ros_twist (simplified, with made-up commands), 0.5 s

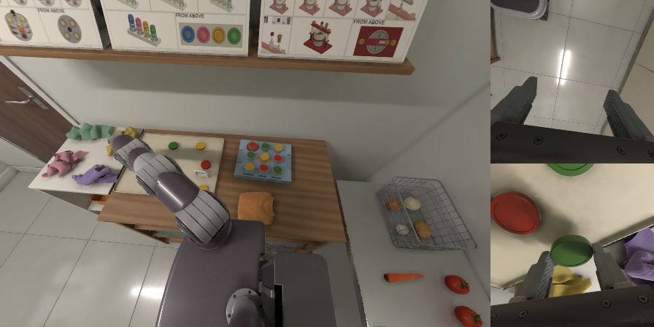R 598 -548 56, 36 -15 -92, 40 92 0, 56. L 323 432 191, 0 0 -100, 0 100 0, 94. Base. Head -86 57. Camera -51 -71 842, 4 -54 -84, -100 -7 0

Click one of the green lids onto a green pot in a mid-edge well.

right_twist: {linear: {x: -0.187, y: -0.025, z: 0.120}, angular: {x: 0.02, y: 0.04, z: -0.15}}
right_gripper: {position: 0.044}
left_twist: {linear: {x: 0.000, y: 0.001, z: 0.000}, angular: {x: 0.00, y: 0.00, z: 0.00}}
left_gripper: {position: 0.094}
cmd_vel: {linear: {x: 0.000, y: 0.000}, angular: {z: 0.000}}
head: {pan: 0.00, tilt: 0.00}
